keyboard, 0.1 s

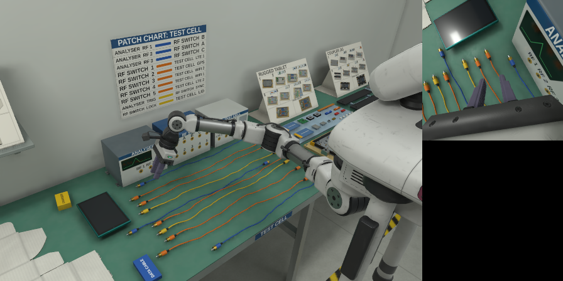R -196 766 1003, -38 91 -17, -41 0 91, 30. Base. Camera 1666, 1 52 85, 100 -2 0

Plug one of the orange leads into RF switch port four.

> a13 f8 s5 q3
